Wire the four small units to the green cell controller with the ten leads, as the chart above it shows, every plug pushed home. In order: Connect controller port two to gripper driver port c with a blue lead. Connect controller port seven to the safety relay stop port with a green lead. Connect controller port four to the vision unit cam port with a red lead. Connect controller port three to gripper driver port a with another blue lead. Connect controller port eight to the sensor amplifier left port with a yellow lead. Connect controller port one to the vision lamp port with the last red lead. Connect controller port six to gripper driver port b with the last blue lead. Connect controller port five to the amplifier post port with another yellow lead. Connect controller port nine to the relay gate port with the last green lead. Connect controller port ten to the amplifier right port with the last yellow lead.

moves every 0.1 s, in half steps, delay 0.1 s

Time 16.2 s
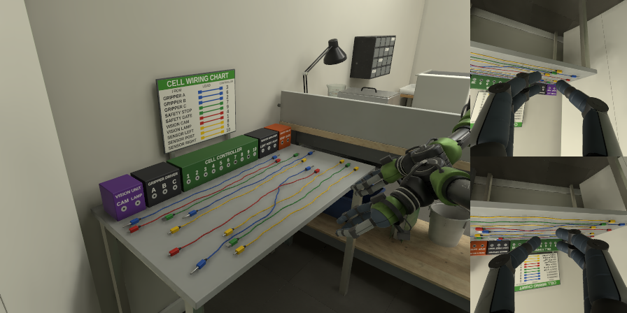C522 R600615466433565536452500412023t500479646i512519647m488519647e696554477 L570615411434565536452500412022t500520646i512481647m488481647e613553324

R500456500e497446497 L500456500e501446504
Re497462497 Le500462503
hold
hold
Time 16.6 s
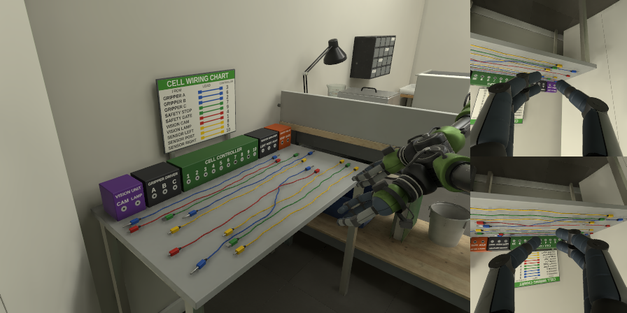C522 R600608466433565536452500412023t500479646i512519647m488519647e696545477 L570608411434565536452500412022t500520646i512481647m488481647e613545324

hold
E501501
L501498499 E513514
E535539
E558564
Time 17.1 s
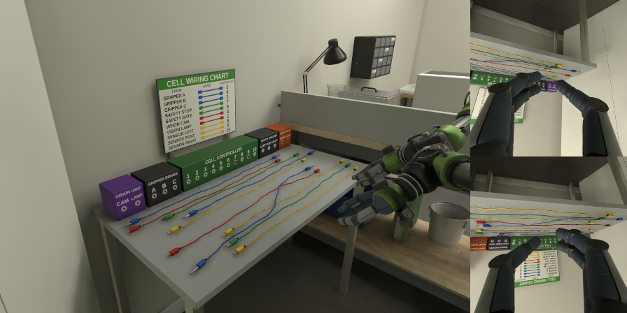C522 R600608466433565536452500412023t500479646i512519647m488519647e696545477 L570608411434565536452500412022t500520646i512481647m488481647e613544324

E568575
E556561
hold
hold
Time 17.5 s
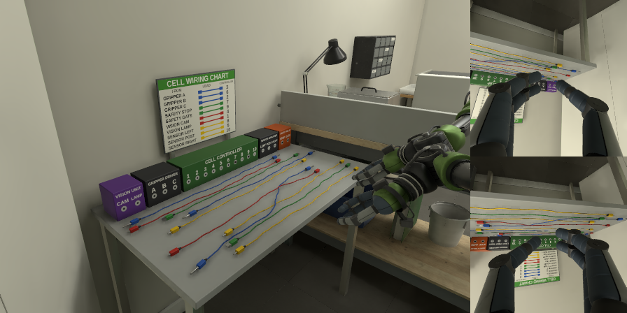C522 R600608466433565536452500412023t500479646i512519647m488519647e696545477 L570608411434565536452500412022t500520646i512481647m488481647e613544324

hold
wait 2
R502498499
hold
B502500499
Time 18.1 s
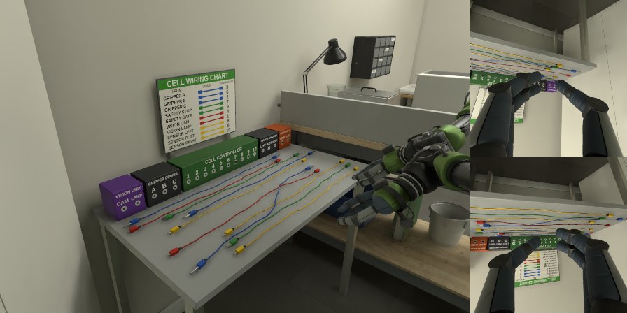C522 R600608466433565536452500412023t500479646i512519647m488519647e696545477 L570608411434565536452500412022t500520646i512481647m488481647e613544324

B508499497
B516498494
B525498491
B534497487
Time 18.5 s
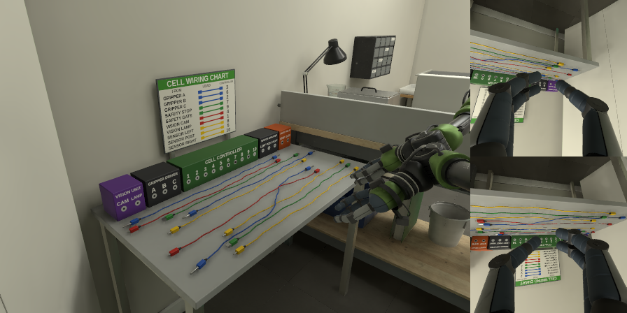C522 R598607468433565537451500413023t500479646i512519647m488519647e694545478 L568607413434565537451500413022t500520646i512481647m488481647e610544326

B542496484
B548495482
B553494480
B558493478
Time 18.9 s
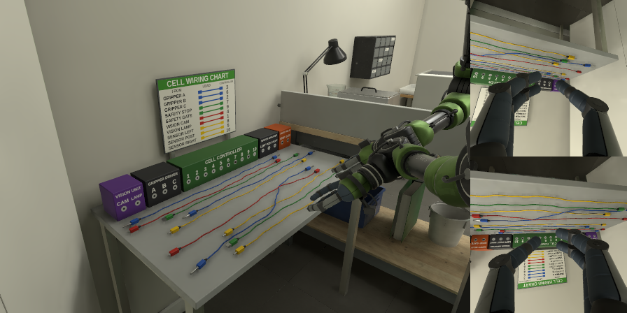C522 R586608481435565540447500415023t500479646i512519647m488519647e684545486 L553608428436565540447500415022t500520646i512481647m488481647e594544338

B562493476
B566493475
B568493475
B569493475
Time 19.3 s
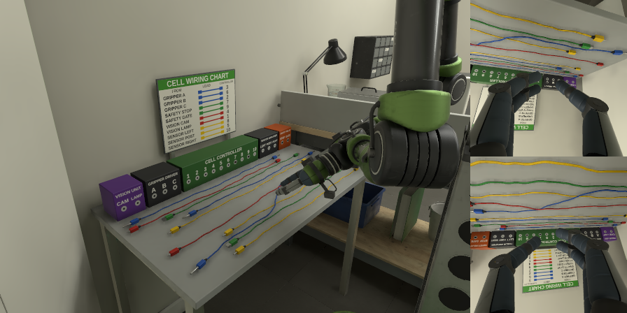C522 R571607501438565544442500419023t500479646i512519647m488519647e670545499 L535607450439565545441500419022t500520646i512481647m488481647e569544357

B568493474
B566492474
B564492476
B560493478
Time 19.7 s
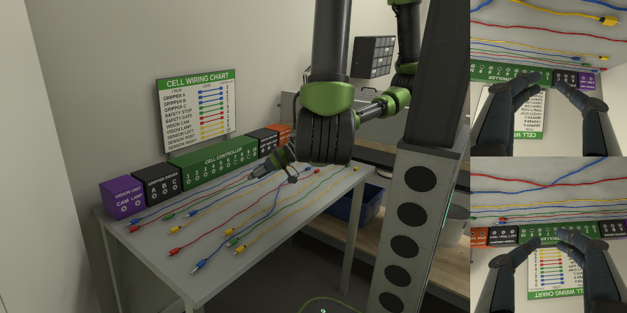C522 R556608524442565549436500423023t500479646i512519647m488519647e654545514 L516608476442565549435500424022t500520646i512481647m488481647e544544380

B556494479
B550495480
B544496483
B537497486
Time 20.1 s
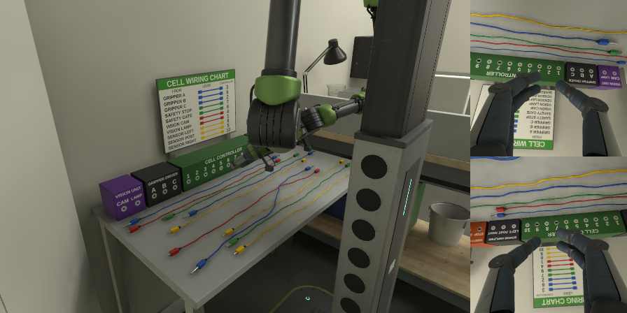C522 R545608543445565552431500427023t500479646i512519647m488519647e642544528 L503608497445565552431500428022t500520646i512481647m488481647e524544400

B529497489
B521498492
B512499496
hold
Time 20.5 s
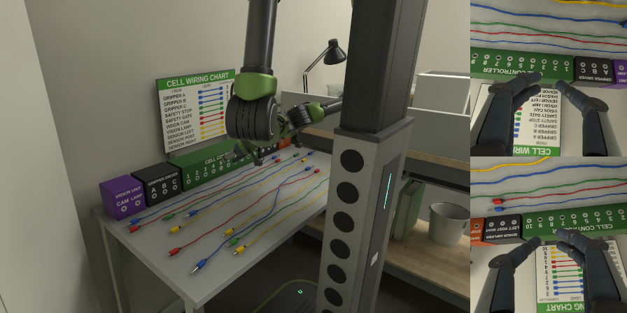C522 R540608552446565553429500429023t500479646i512519647m488519647e636544535 L496608508447565553429500430022t500520646i512481647m488481647e513544412

hold
hold
hold
hold
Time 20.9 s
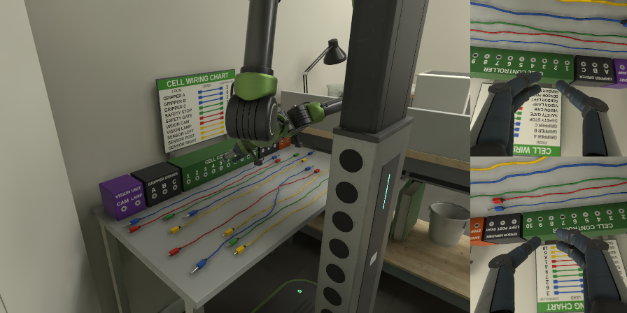C522 R541607552446565554429500429023t500479646i512519647m488519647e635544536 L497607508447565554429500430022t500520646i512481647m488481647e512544413

hold
hold
hold
hold
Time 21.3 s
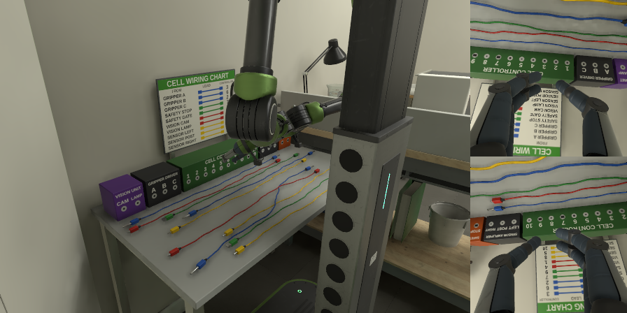C522 R540608552446565553429500429023t500479646i512519647m488519647e635545536 L496608508447565554429500430022t500520646i512481647m488481647e512544413

hold
hold
R504508518492498497500 L475506486497502494500
R507516538484496493500 L449514472494502486500
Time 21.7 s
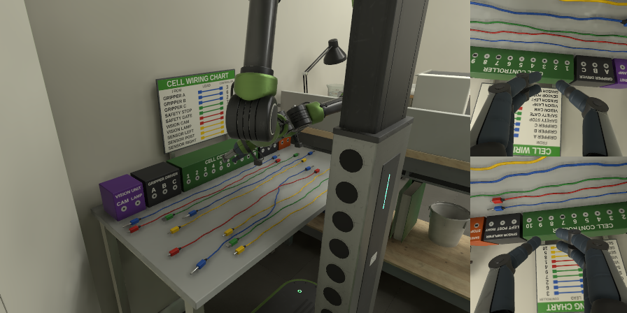C522 R540608552446565553429500429023t500479646i512519647m488519647e635545536 L496608508447565554429500430022t500520646i512481647m488481647e512544413

R511524557476496490500 L425520456491502480500
R513526564472494489500 L416522451491502477500
R516530566472494489500 L414524448493504476500
R516528569470494490500 L412524447493504476500
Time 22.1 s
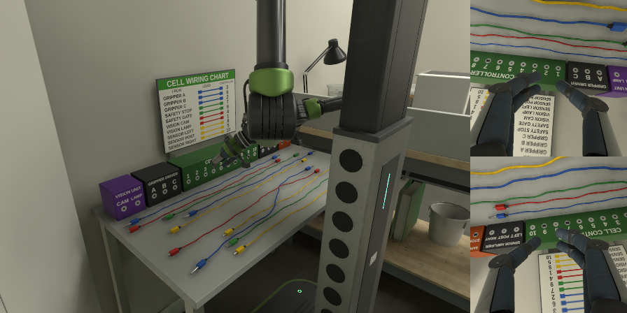C522 R542612560449575543431494428023t500479646i512519647m488519647e640543528 L485611502455573551428504430022t500520646i512481647m488481647e522542405

R516530569470494490500 L411524448493504476500
R513530572469494489500 L409522449491504477500
R514532576470494487500 L402524448490504476500
R514534582469494486500 L397526445490504476500
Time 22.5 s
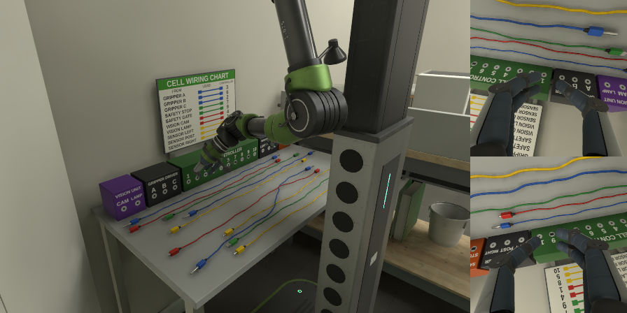C522 R544617571453584528433486427023t500479646i512519647m488519647e637544512 L472615494467581549428512432022t500520646i512481647m488481647e545540409

R514536588466494486500 L387528438490504473500
R516540595462492485500 L378530433487504470500
R516542600459492485500 L371532428487504468500
R513544603458492483500t500498500i500502500m500502500 L368534425486504466500
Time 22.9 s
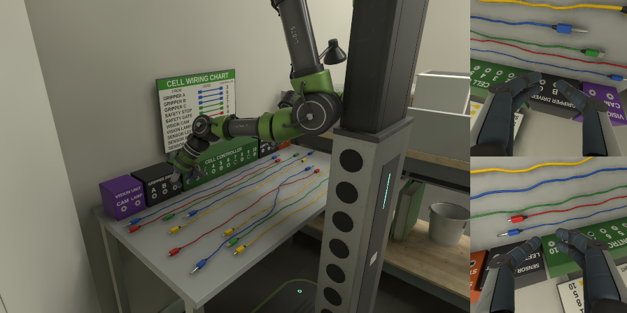C522 R547623584459591509434477428023t500479646i512519647m488519647e621548508 L454620484481587545429519433022t500520646i512481647m488481647e552545430

R496542598460492483500t500494500i500506500m500506500 L368534425486504466500
R475542588465492485500 L370534427486506466500t500503500i500498500m500498500
R465546569476494487500 L374536448484506465500t500507500i500494500m500494500
R466554548486496492500 L378538475484506465500t500506500
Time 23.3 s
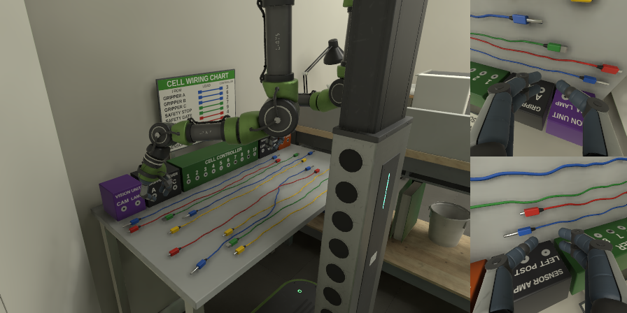C522 R546631599466593487435467431033t500474646i512524647m488524647e603551523 L434626473499592539431528433025t500522646i512480647m488480647e532551445

R477558526 L400546502487504470500
R489556511499500499500 L429554517490502479500
R503544497 L460560520
R517528486 L482560516
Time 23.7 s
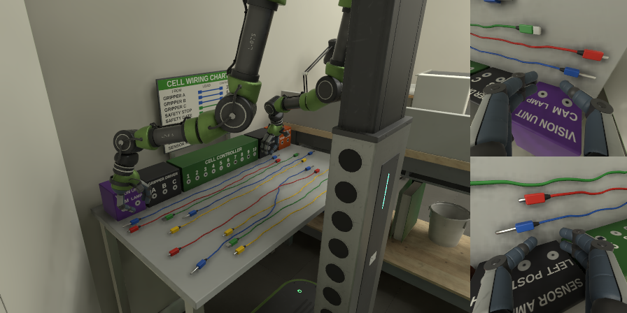C522 R542640604469593482435466432035t500473646i512525647m488525647e595550535 L418635473515593533435535433034t500527646i512475647m488475647e504549450

R518496484 L501548501
R514466489500502500500t500503500i500497500m500497500 L514532489t500497500i500503500m500503500
R508454497500512500500t500506500i500495500m500495500 L516496484t500495500i500505500m500505500
R507458501500524500500i500495500m500495500 L511460489500498500500t500495500i500505500m500505500
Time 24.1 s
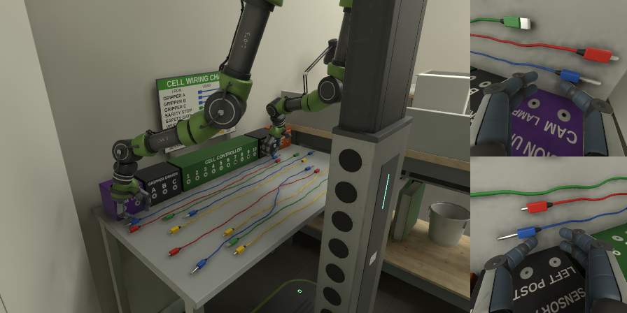C522 R544639602469593483434466433032t500475646i512524647m488524647e596551534 L418642473516593532435534432032t500525646i512476647m488476647e497547452

R508474503499534499500t500505498i500497499m500497499 L503448494500486500500t500496499i500503499m500503499
R510488501499542499500t500501500i500498500m500498500 L500458494499472499500t500490497i500507498m500507498
R513496501499546499500 L501480493499458499500t500498500i500501500m500501500
R513500501499548499500 L499492490499452499500t500496499i500503500m500503500
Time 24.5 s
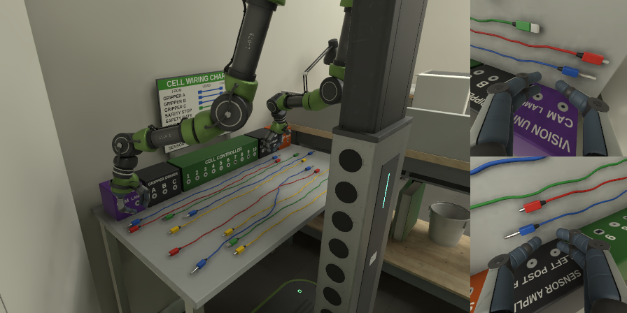C522 R545635602467594489423466446023t500480645i512520646m488520646e597551532 L418636472514593533441534427018t500517644i512482645m488482645e501548451

R513500501499548499500 L500498489499450499500t500504501i500498501m500498501
R511500500497546500500 L499500487499448499500
R511502500497546500500 L501500487499448499500
R510502501499546499500 L500500489499448499500
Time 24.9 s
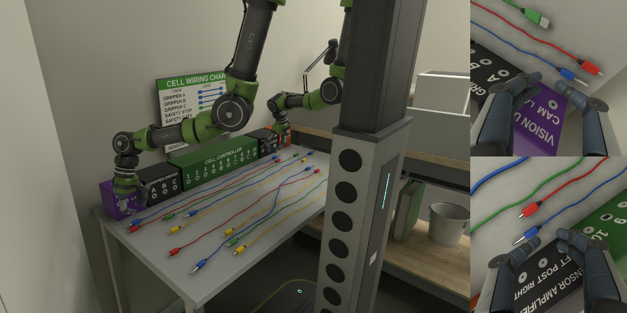C522 R547635603465594497412466468023t500479646i512520647m488520647e598551531 L418636470505594535464534413021t500520645i512481646m488481646e502549451

R511502503497548497500 L500500489499448499500
R510500501497548497500 L500502489499450499500
R511500500499548499500 L500502489499450499500
R511502500499548499500 L500502489499450496500
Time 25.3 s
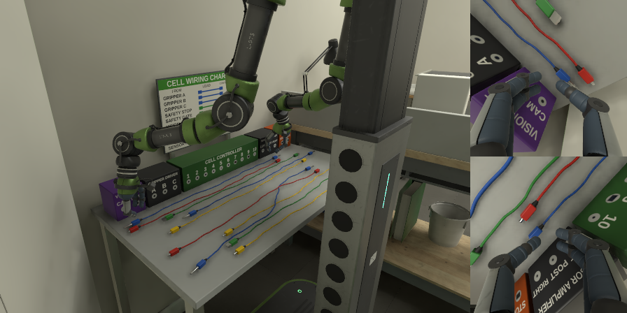C522 R548636604466594505406467492023t500479646i512520647m488520647e597551532 L418636469496594534490534406022t500520645i512481646m488481646e502549451

R511502500499546499500 L500500489499448496500
R513502501497546500500 L500500489500448497500
R510502501497546500500 L500500489499448499500
R511502503499548499500 L500500489499448499500
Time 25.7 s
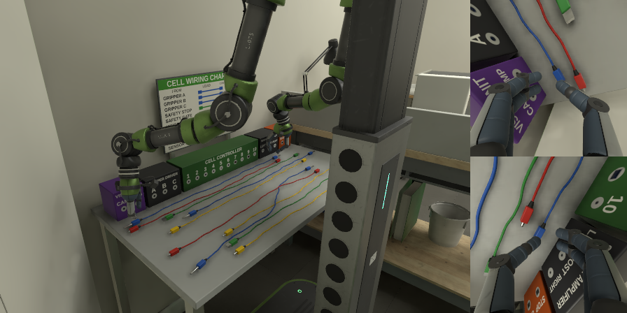C522 R550636604469594512407467517023t500479646i512520647m488520647e597551532 L417636467488594531517533407022t500520645i512481646m488481646e501548451

R510502501497548497500 L501500490497448497500
R510500501497548497500 L501502490499448499500
R510500501497546500500 L501502490499450499500
R510500501499544499500 L500502489499452499500
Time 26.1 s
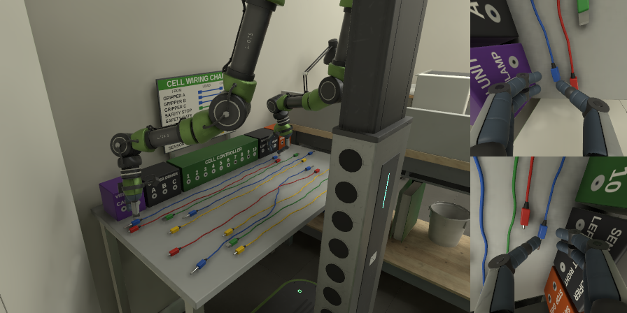C522 R551637604474595519415469541023t500479646i512520647m488520647e596551533 L417637465480595526543532416022t500520645i512481646m488481646e500548451

R508500500499538499500 L500500492500458497500
R508500500499530499500 L500500492500466497500
R506500500500520500500 L500498494499478499500
hold
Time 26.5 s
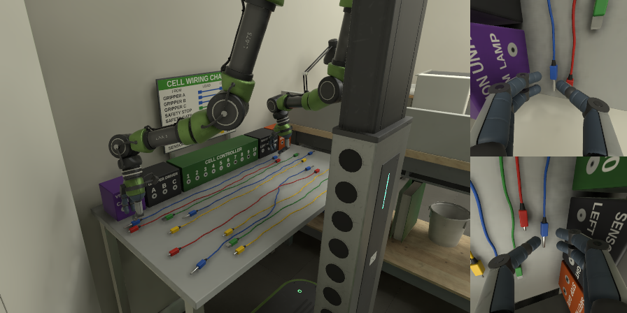C522 R552637605479595523425469558023t500479646i512520647m488520647e596551534 L416637464476595520561531427022t500520645i512481646m488481646e499548451

L501498499
L501498499500498500500
hold
hold
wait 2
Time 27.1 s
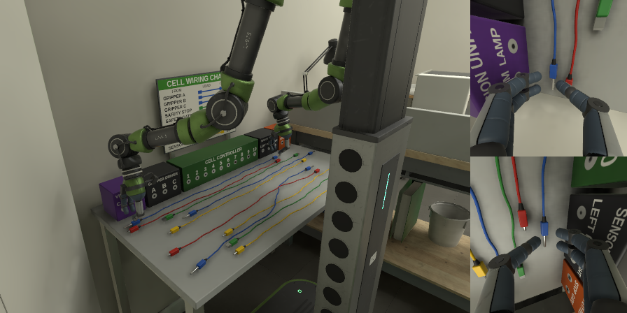C522 R553637605480595524426469560023t500479646i512520647m488520647e596551534 L416637463476595519564530430022t500520645i512481646m488481646e498548451

L503498500
hold
R504498499
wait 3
R497504497496502496500 L503502503496500496500
R494508497493504493500 L504506504491498492500
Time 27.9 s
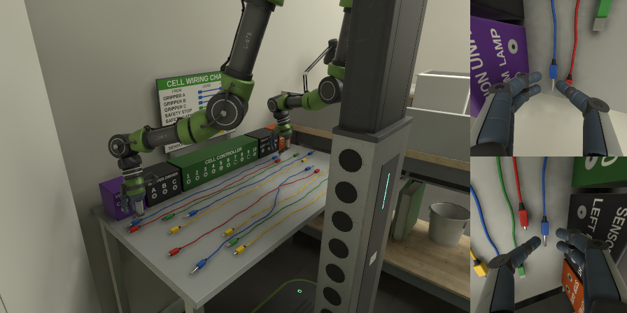C522 R553637605480595524426469560023t500479646i512520647m488520647e596551534 L416637464476595519564530430022t500520645i512481646m488481646e498548451

R490512496489506489500 L506510508486496486500
R490514496487506487500 L507512510483496483500
R490514496487506487500 L506512511482494482500
R491516494487506487500 L507512510482496482500
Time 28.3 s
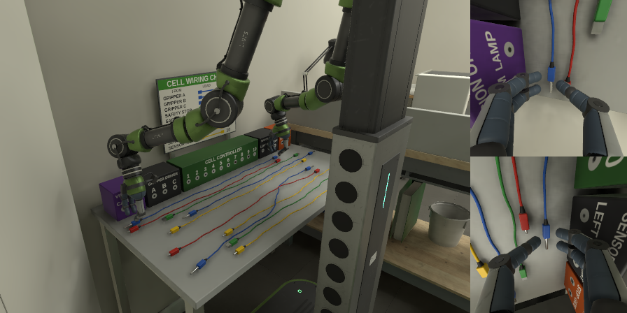C522 R552639604485597520427476563023t500479646i512520647m488520647e593550538 L417638464481597513567522429022t500520645i512481646m488481646e493546453

R493516496490506490500 L507514510484496484500
R496516496493506490500 L506514506489496489500
R497518497 L504516504493498493500
R499518499497502497500 L503516503496498496500
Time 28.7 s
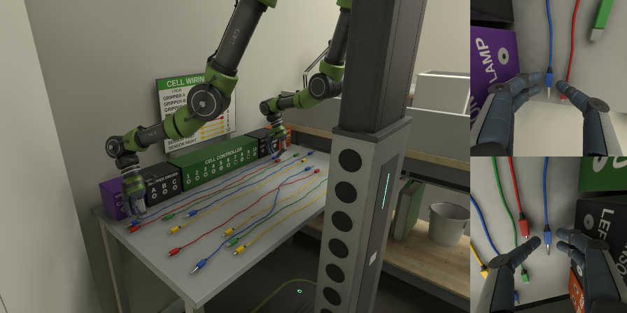C522 R550641603492599514427484567023t500479646i512520647m488520647e589548543 L418641466490599504570510429022t500520645i512481646m488481646e485542457

R501520499 L503518500
R503518500 L503518500
R503512500
L503506500
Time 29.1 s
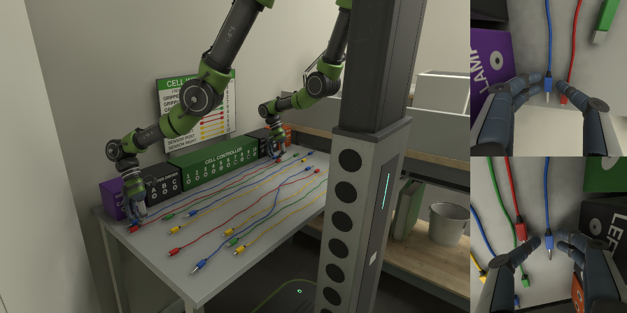C522 R550644603493599513428486568023t500479646i512520647m488520647e587548546 L418644466492600501571507430022t500520645i512481646m488481646e480540459

L503502500
Rt500503500i500496500m500496500 Lt500497501i500504500m500504500
Rt500504500i500495500m500495500
R500508500i500495500m500495500 Lt500497501i500505500m500505500
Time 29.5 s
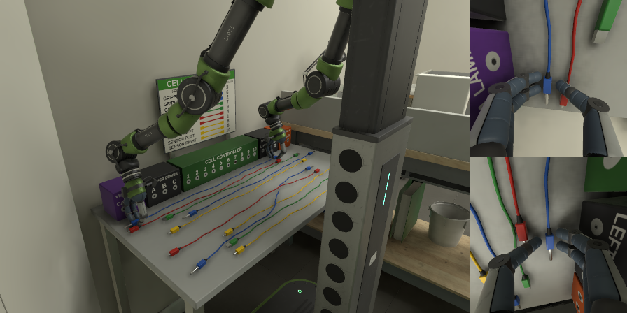C522 R550644603494599513428487568021t500480645i512519647m488519647e586547546 L418645466492600501571507430021t500519645i512481646m488481646e479539459

Rt500503501i500495500m500495500 Lt500495500i500505500m500505500
Rt500503501i500496500 Lt500497500i500501500m500501500
Rt500503501 Lt500494498i500504499m500504499
Rt500503498i500496498m500496498 Lt500490496i500508497m500508497
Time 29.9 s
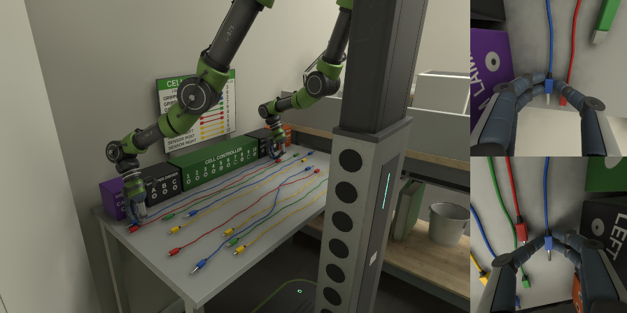C522 R550645603494599513428487568011t500485645i512513647m488513647e586547546 L418645466492600501571507430012t500515645i512486647m488486646e479539459

Rt500508496i500492496m500491496 L500502500t500488495i500510496m500510496
Rt500509496i500491496m500490496
Rt500510497
Rt500511495i500490496m500490496 Lt500489496
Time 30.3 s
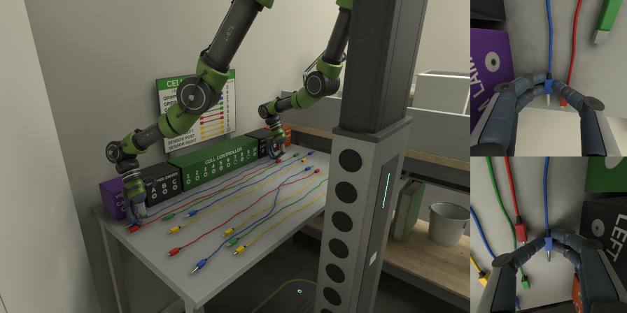C522 R550645603494599513428487568008t500487644i512512646m488512646e586547546 L418645466492600501571507430008t500513644i512488646m488488646e479539459

Li500509497
Rt500512495
Rt500511496i500489496
Rt500512496m500489496
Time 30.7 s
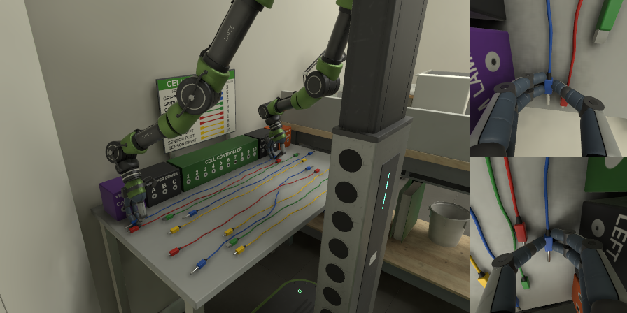C522 R550645603493599513428486568007t500487643i512512646m488512646e586547546 L418645466492600502571507430007t500513644i512488646m488488646e479539459

R501496499 L503494500
R500490497 L504488501
R500486497 L506482503t500492497i500507497m500507498
R500480497t500507498i500493498m500494498 L506480503t500494498i500506498m500505498
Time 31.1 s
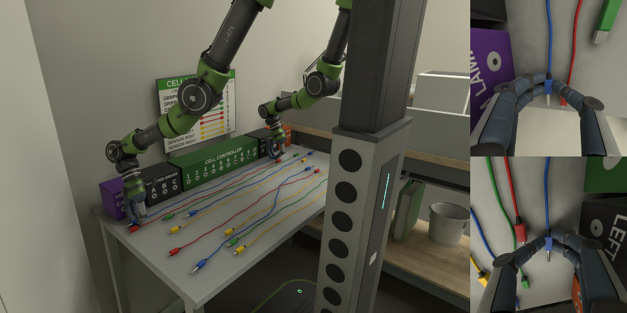C522 R550645603493599513428486568007t500487644i512512646m488511646e587548546 L418644466492600501571507430008t500513644i512488646m488488646e479539459

R500480497t500506498i500494498 L506478503
R499478496t500506498m500495498 L504478501t500494498
R499480496t500505498i500494498 L504480501t500494498
R499482496i500495498 L504480501
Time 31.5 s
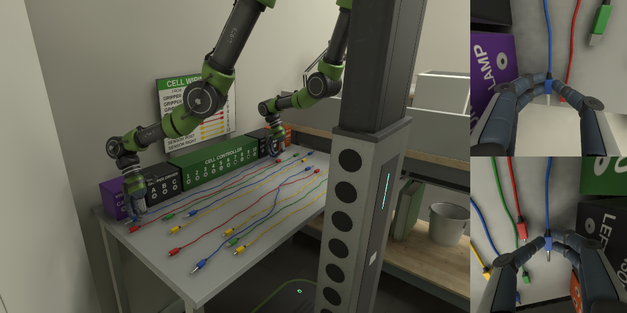C522 R549641603493599513428486568008t500487644i512512646m488512646e588548544 L419641467492600502571507430008t500513645i512488646m488488646e483541458

R500486497m500496498 Li500505498
Rt500505498 Lt500495498m500504499
hold
hold
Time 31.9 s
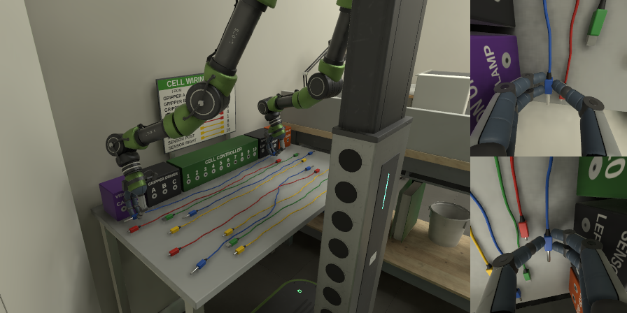C522 R549639602493599513428486568008t500486644i512512646m488512646e588548543 L419639467492600502571507430008t500513645i512488646m488488646e485542458

hold
R504484490500490500500 L510482499500510500500
R506468477500480500500t500506498i500494498m500495499 L521468499500520500500
R504454462500468500500 L537454503500532500500
R497452452501460499500 L548452508501540501500
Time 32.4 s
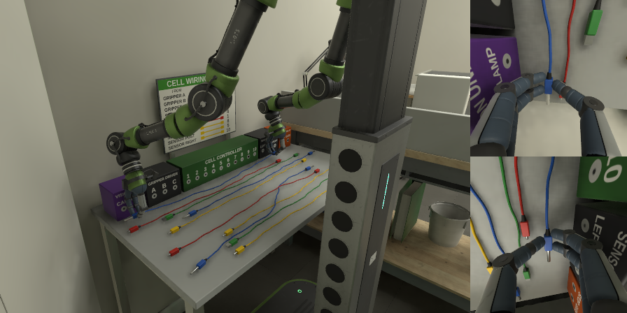C522 R549638601493599513425486565008t500486644i512512646m488512646e589549541 L420637467492600502568507427009t500513645i512488646m488488646e488543457

R481462445500454497500t500507497i500493497m500494497 L552462521501544501500t500494498i500506498m500505498
R466478444500452497500t500508497m500493497 L554478531500546500500t500493497m500506497
R456490445499450499500t500506498i500495498m500496498 L551490542500548500500t500492497i500507497m500507497
R449496446500450500500m500496499 L550496547500548500500t500495498i500505498m500504498
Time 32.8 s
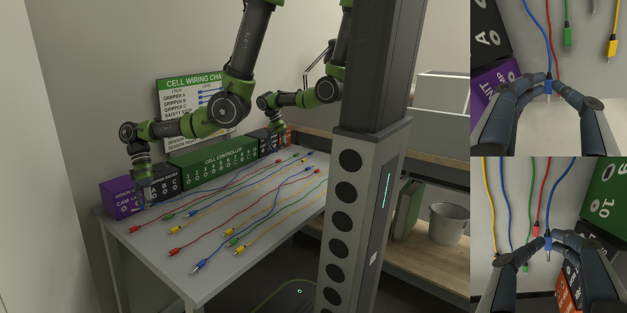C522 R547631593491599511412487546008t500486644i512512646m488511646e593550534 L427631470492600504550508414008t500513645i512488646m488488646e501548455

R449498446500450500500 L550498547501550499500m500504499
R449496444500450500500 L552496547501550499500
R450496442500452500500 L552496544503550500500t500494498
R452496444500452500500 L554496545503548500500i500506498m500505498
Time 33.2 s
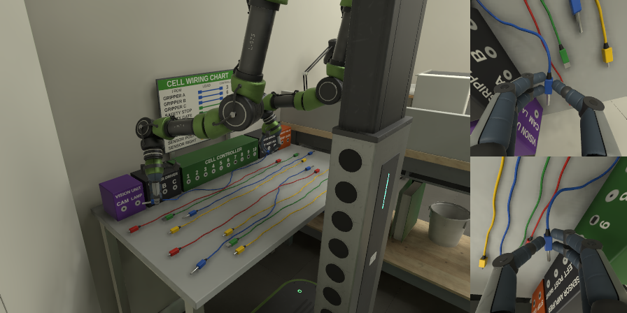C522 R539631585489599508403487520008t500486644i512512646m488512646e593551532 L435631477494600506525507403008t500513645i512488646m488488646e509550454

R450496445499452499500 L552498547503548500500
R450496445499450499500 L551496548503548500500
R448496445499450499500 L551496548500548500500
R449498444500450500500 L552496547500548500500
